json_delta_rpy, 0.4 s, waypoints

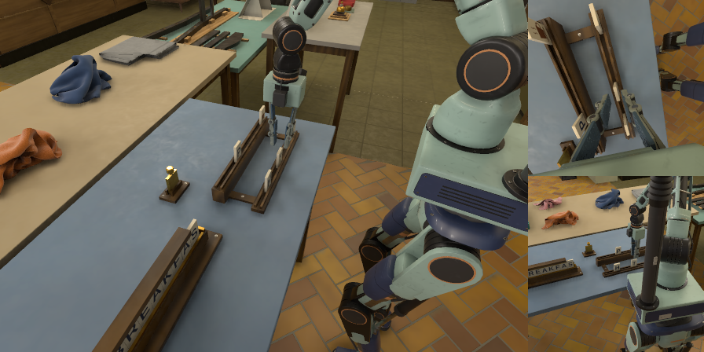R 443 21 107, 1 0 -100, -99 -17 -1, 26. Base. Camera 149 693 612, 34 -67 -66, -88 -47 2

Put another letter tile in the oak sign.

{"arm": {"position": {"x": -0.8, "y": 1.6, "z": -34.5}, "rotation": {"roll": -0.3, "pitch": 0.2, "yaw": 0.0}, "grip": 0.12}, "base": {"forward": 0.0, "left": -0.1, "turn_left": 0.0}}
